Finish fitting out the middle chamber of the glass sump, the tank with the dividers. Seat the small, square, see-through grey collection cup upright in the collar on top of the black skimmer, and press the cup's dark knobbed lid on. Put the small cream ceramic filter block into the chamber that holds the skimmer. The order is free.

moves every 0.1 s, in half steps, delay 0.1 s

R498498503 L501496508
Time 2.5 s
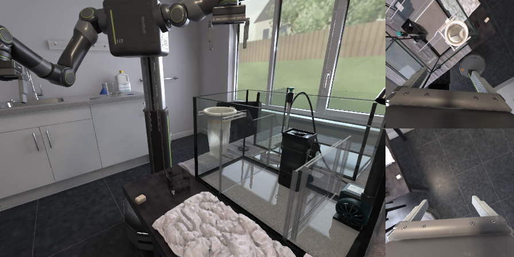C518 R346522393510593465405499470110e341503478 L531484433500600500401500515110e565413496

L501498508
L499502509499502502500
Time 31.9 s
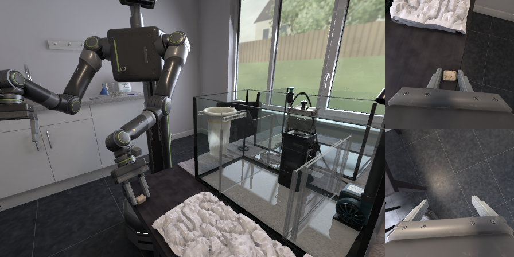C518 R345556393510593465405499470110e341537478 L452605379537586464431500428031e459540465

L500498503
hold
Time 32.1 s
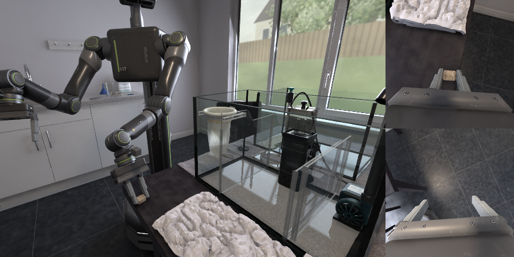C518 R345556393510593465405499470110e341537478 L452605379537586464431500428031e458540465

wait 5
L504498501
L506498499
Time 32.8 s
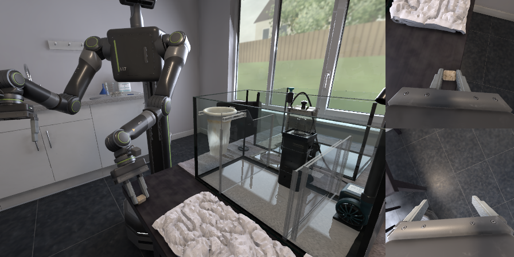C518 R345556393510593465405499470110e341537478 L452605379537586464431500428031e459540465

hold
hold
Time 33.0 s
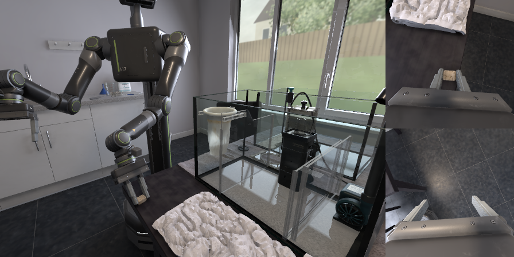C518 R345556393510593465405499470110e341537478 L453605378537586464431500428031e459540464

hold
L503474502
L508446503
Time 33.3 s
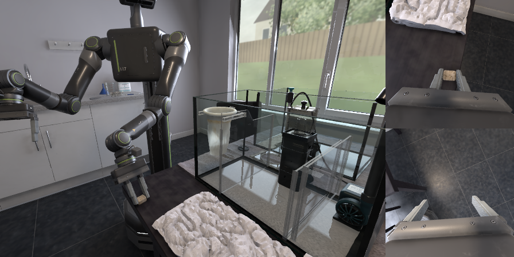C518 R345556393510593465405499470110e341537478 L453604378537586465431500428031e459540465

L522424501502492504500
L538412495504484508500
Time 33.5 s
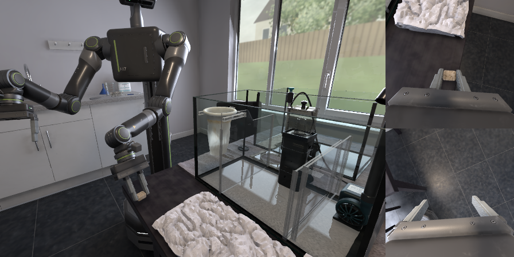C518 R345556393510593465405499470110e341537478 L454597378537586465431500428031e460541466

L551406487507480510500
L557410482509478511500
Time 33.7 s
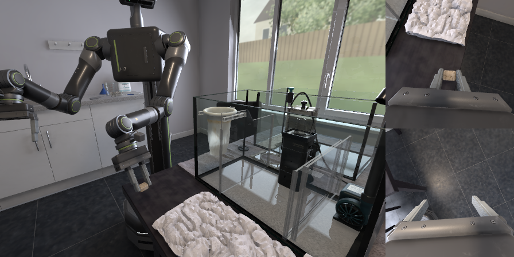C518 R345556393510593465405499470110e341537478 L458587377536588469436499423031e464540463

L560412474509480511500
L563412471507480510500
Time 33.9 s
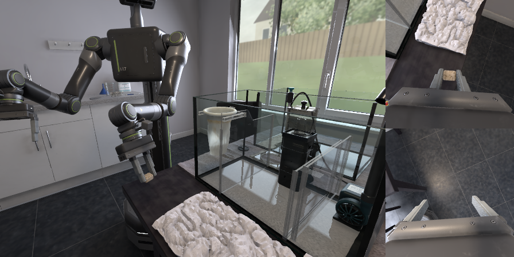C518 R345556393510593465405499470110e341537478 L465578375534590475443499418031e469537456

L564414469507480507500
L566418469507482505500
